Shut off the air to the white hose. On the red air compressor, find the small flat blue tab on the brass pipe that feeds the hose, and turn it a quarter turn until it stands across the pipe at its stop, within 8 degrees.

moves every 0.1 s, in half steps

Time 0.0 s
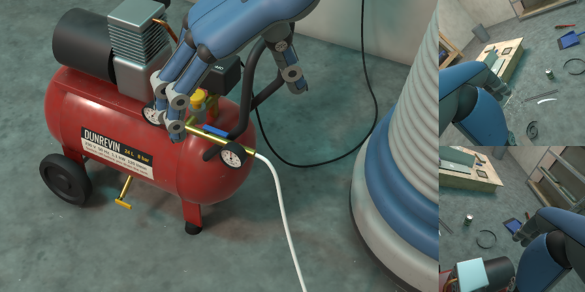C545 R445674579500600500404500473154t526483696i537667699m507668700r478668694e509505607 L498668445500600500596500527154t526517696i537333698m507332700r478331694e552495443

R502496499 L502498499t500503499m500502500r500502500
Lt498518493m500515502r500513503
Lt497526488m499515501r498515503
Lm497513502r494516503
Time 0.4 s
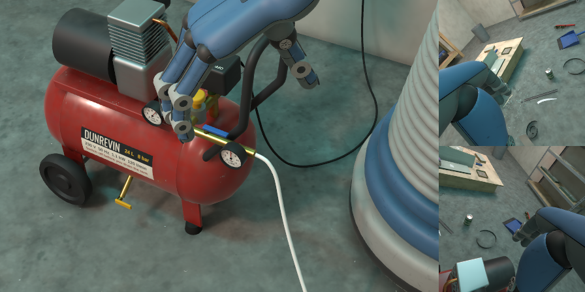C545 R445674579500600500404500473154t526483696i537667699m507668700r478668694e509505607 L498668445500600500596500527154t525533690i537333698m507345701r477343696e552495443

Lt499513493m498515500r494516502
Lt500507496m501515500r496516501
Lt500505497m503515499r499516500
Lm502515498r501515500
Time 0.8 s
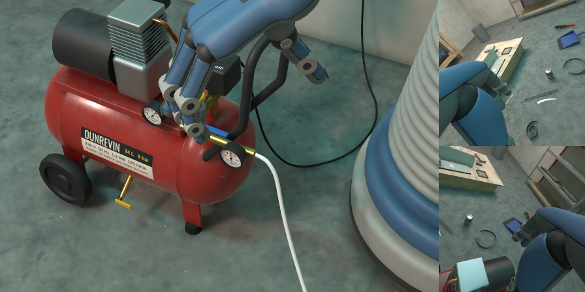C545 R445674579500600500404500473154t526483696i537667699m507668700r478668694e509505607 L498668445500600500596500527154t523547683i537333698m507365701r471366698e552495443

Lm501515498r502515499
Lm501515497r502515498
Lm501514497r502515498
Lm500514496r502515497
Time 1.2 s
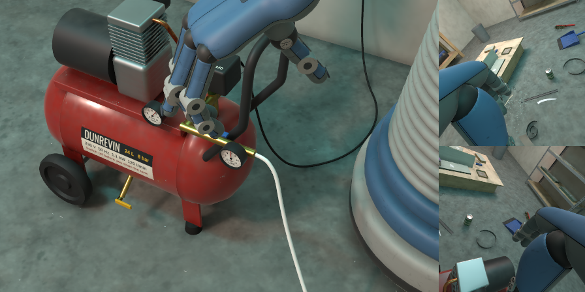C545 R445674579500600500404500473154t526483696i537667699m507668700r478668694e509505607 L498668445500600500596500527154t523547682i537333698m508384697r474385696e552495443

Lm500514496r502514497
Lm500514495r502514496
Lm500513494r502514495
Lm500513494r502514495
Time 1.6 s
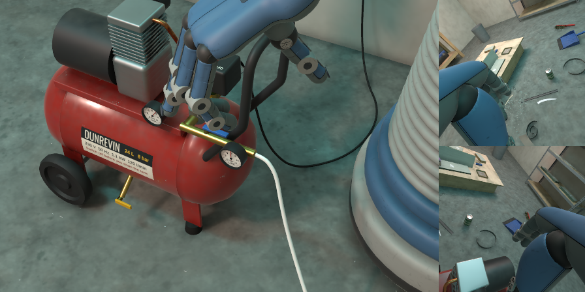C545 R445674579500600500404500473154t526483696i537667699m507668700r478668694e509505607 L498668445500600500596500527154t524547682i537333698m508402690r477404690e552495443

Lm500512493r502513494
L503494497m500512493r501513494
Lm501512493r501512493
Lm501511492r502512493
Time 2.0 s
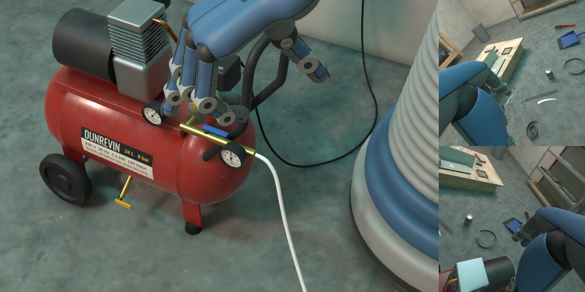C545 R445674579500600500404500473154t526483696i537667699m507668700r478668694e509505607 L498668444500600500596500527146t523547682i537333698m509418681r479421682e552495443

L504496499m500511492r502512492
Lm500510491r502511492
Lm500510491r501511492
Lm501509491r501510491
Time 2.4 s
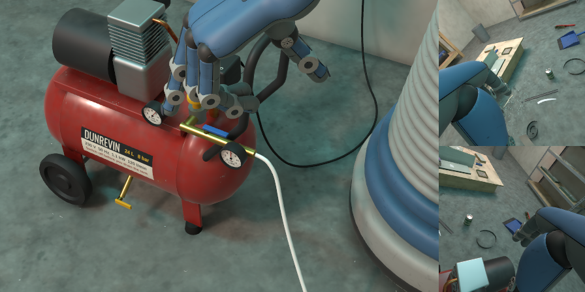C545 R445674579500600500404500473154t526483696i537667699m507668700r478668694e509505607 L498668445500600500596500527139t524547682i537333698m509432669r481436671e552495443

L503502501500502500500m500509491r500510491
L505514509501510497500m500508490r501509491
L505532522502518493500m500508490r502509490
L506552534505530488500m500507490r502508490
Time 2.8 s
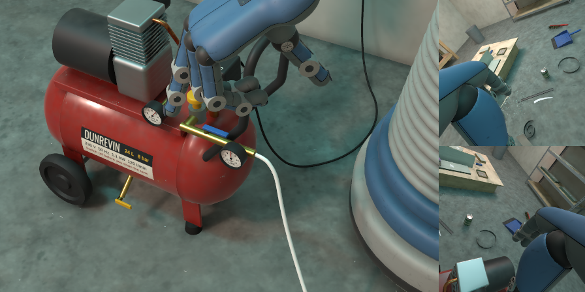C545 R445674579500600500404500473154t526483696i537667699m507668700r478668694e509505607 L498671447503600500598497520134t524547682i537333698m509443656r483448658e552497442

L506566546505536484500m500507490r502508490
L507576555505542484500m500506489r501507490
L506578561505544484500m500506489r501507489
L506578565505544484500m500505489r501507489
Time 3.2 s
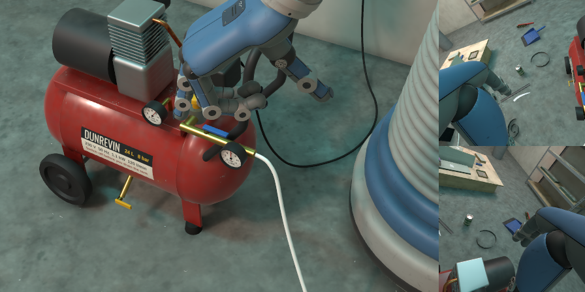C545 R445674579500600500404500473154t526483696i537667699m507668700r478668694e509505607 L499682455513599501599487499130t524547682i537333698m509450644r484457646e548507438

L504578568507542483500m500505489r501506489
L504580574507542483500m500503491r500504491
L504582579508542485500m500501493r500501493
L503582583508542485500m500499495r500500495
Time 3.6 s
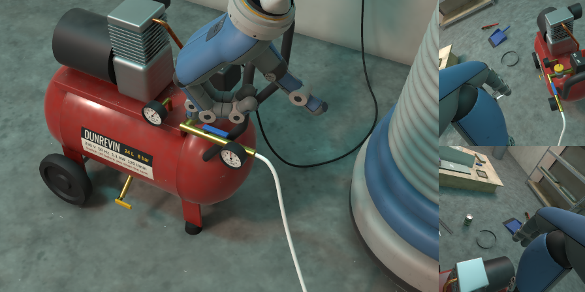C545 R445674579500600500404500473154t526483696i537667699m507668700r478668694e509504607 L500696467525597500594476474128t524547682i537333698m509454631r485463634e545521436

L504582587506542486500m500499496r500499496
L504582593508542485500m500499496r500499496
L503582597508542487500m500498496r500499496
L505580595507540489500m500498496r500499496
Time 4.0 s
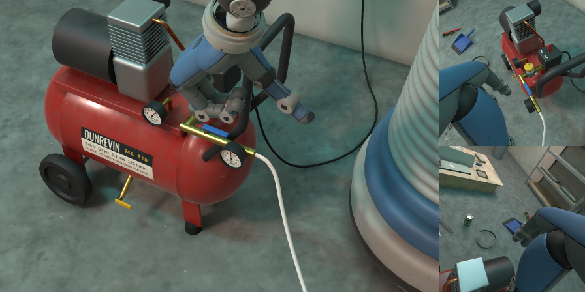C545 R445674579500600500404500473154t526483696i537667699m507668700r478668694e509504607 L501712483536593495579467448129t524547682i537333698m509452625r485461627e543540437

L503572589507536489500m500498496r500499496
L506560578506528492500m500498496r500499496
L505544561505520496500m500498496r500499496
L504524539504512501500m500498496r500499496
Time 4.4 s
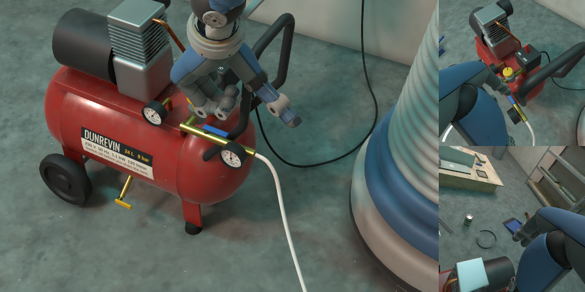C545 R445674579500600500404500473154t526483696i537667699m507668700r478668694e509504607 L501722495541591490566463435130t524547682i537333698m509449620r485460622e543559442

L502510518m500498496r500499496
L502500506503500503500m500498496r500498496
Lm500498496r500498496
Lm500497497r499498496
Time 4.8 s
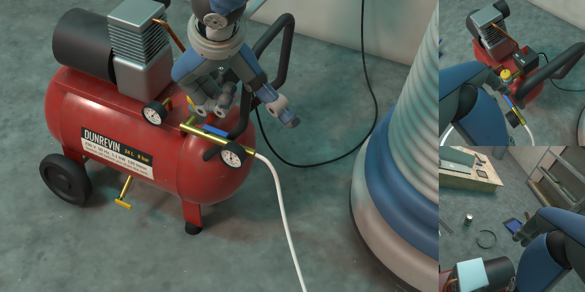C545 R445674579500600500404500473154t526483696i537667699m507668700r478668694e509504607 L501723497540591491566464434132t524547682i537333698m509447614r484457617e544561443

L502496499m500497497r499498496
Lm500497497r500498496
Lm500497497r500498496
L500496500m500497497r500498496
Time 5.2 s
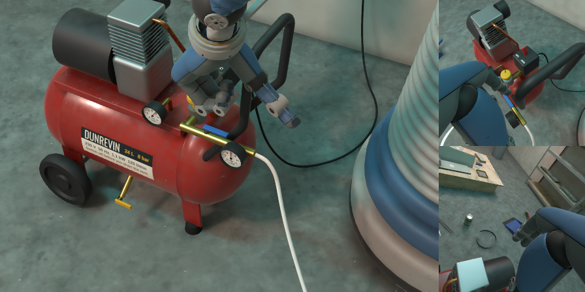C545 R445674579500600500404500473154t526483696i537667699m507668700r478668694e509504607 L501723497540591491566465434134t524547682i537333698m509442610r484455611e544561443

Lm500497497r500498496
L500496500m500497497r500498497
Lm500497497r499498497
Lm500497497r499497497
Lm500497497r499497497
Lr500497497
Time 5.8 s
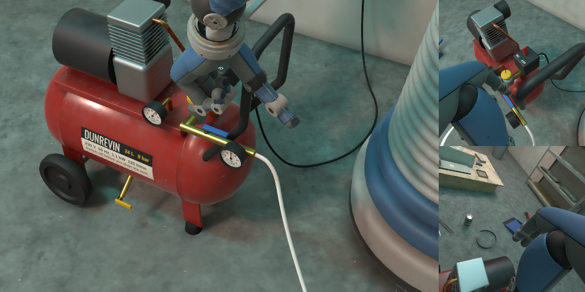C545 R445674579500600500404500473154t526483696i537667699m507668700r478668694e509504607 L501723497540591491566465434137t524547682i537333698m509437605r483450605e544561443

L508516500r500497497
L518544498r500497497
L527566500r500497497
L528572502r500497497
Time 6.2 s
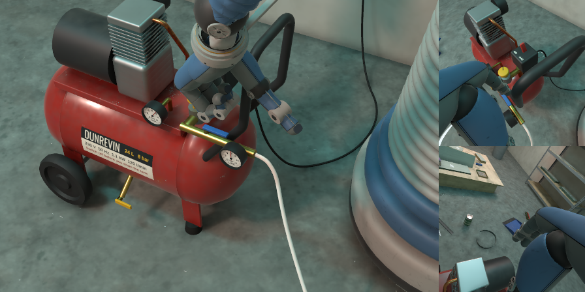C545 R445674579500600500404500473154t526483696i537667699m507668700r478668694e509504607 L503729497541591491566464434137t524547682i537333698m509436604r483446601e545567443

L520560502r499497497
L512546498r499497497
L503530489499500503500r499497497
L497516478r500497497
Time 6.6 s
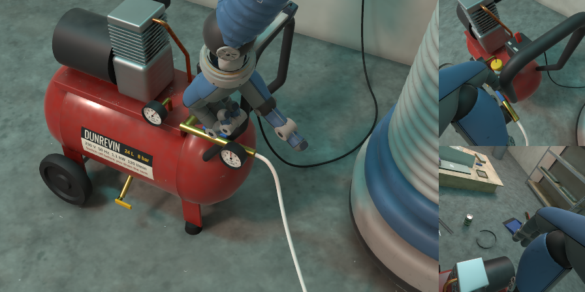C545 R445674579500600500404500473154t526483696i537667699m507668700r478668694e509504607 L505738497541591491566464434137t524547682i537333698m509436604r482442597e547576444

L490506469
L489502464
L483500459
L480500456499498504500
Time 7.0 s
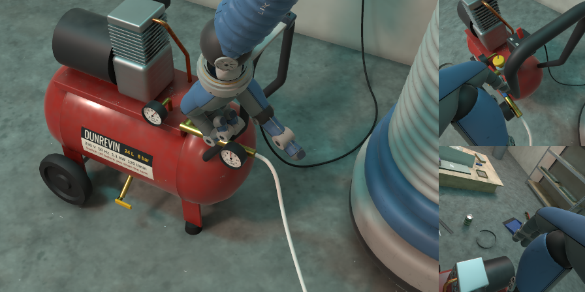C545 R445674580500600500404500473154t526483696i537667699m507668700r478668694e509504607 L504739493540591491565465432139t524547682i543329697m509436604r482440595e548578442

L475502453500494506500
R502496499 L469502453501492510500
L466504458504490511500
L461504462502488512500
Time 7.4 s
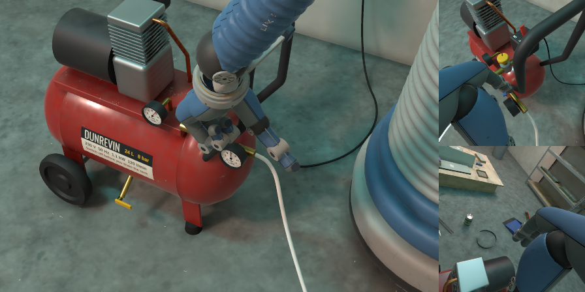C545 R445674580500600500404500473154t526483696i537667699m507668700r478668694e509504607 L501740489537592493564469430139t524547682i545330698m509436604r482440595e551582436

R502496499 L459504469502488512500
L454504474502486514500
L452502479502484514500
L450500486500484515500
